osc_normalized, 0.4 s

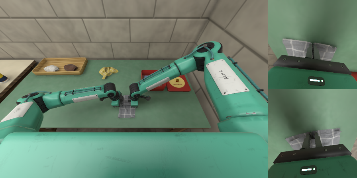R 436 3 15, 1 6 -100, -100 0 -1, 17. L 437 103 15, -1 -21 -98, 100 -3 -1, 4. Base. Head 0 54. Camera 128 1 666, 58 0 -81, 0 -100 0

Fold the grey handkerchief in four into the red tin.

[0.000, -0.057, 0.007, 0.213, 0.008, 0.003, 0.69, 0.000, -0.001, 0.000, 0.000, 0.000, 0.000, 0.90, 0.000, 0.000, 0.000, 0.000, 0.000]
